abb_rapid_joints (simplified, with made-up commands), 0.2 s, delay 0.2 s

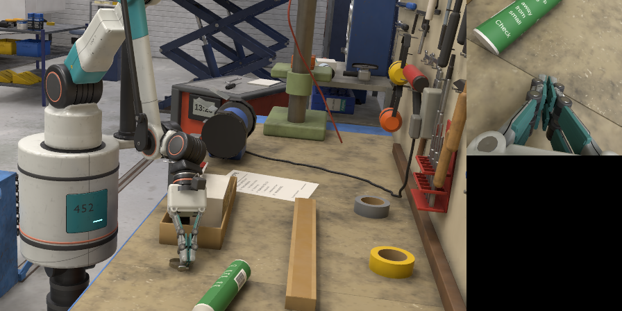R joints -9 44 164 -25 60 -137, 658 12 929, 55 -28 -79, -45 -89 0, 3. Torso joints 193. Camera 1721 -678 1514, -77 58 -27, 58 81 7
MoveAbsJ [-9.5,44.2,164.3,-24.8,60.4,-136.9], v10, fine, tool0;
g_MoveTo 2.6;
Set_torso [193.4];

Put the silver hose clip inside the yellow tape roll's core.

MoveAbsJ [-9.8,40.9,161.2,-25.1,60.6,-136.5], v100, fine, tool0;
g_MoveTo 0.4;
